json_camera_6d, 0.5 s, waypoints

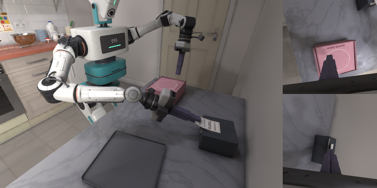R 210 97 534, 93 37 4, 32 -74 -59, 0. L 213 -124 810, -11 94 34, -53 23 -82, 0. Base. Camera 1242, -1 -87 -50
{"right": {"position": [0.210, 0.097, 0.534], "rotation": [0.191, -0.555, 0.809, 0.321, -0.744, -0.586], "gripper": 0.000}, "left": {"position": [0.213, -0.124, 0.810], "rotation": [0.842, 0.266, -0.469, -0.528, 0.234, -0.817], "gripper": 0.000}, "base": [0.000, 0.000, 0.000]}

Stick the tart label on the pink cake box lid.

{"right": {"position": [0.186, 0.037, 0.515], "rotation": [0.199, -0.567, 0.800, 0.403, -0.697, -0.594], "gripper": 0.000}, "left": {"position": [0.212, -0.125, 0.811], "rotation": [0.842, 0.266, -0.469, -0.528, 0.233, -0.817], "gripper": 0.000}, "base": [0.000, 0.000, 0.000]}
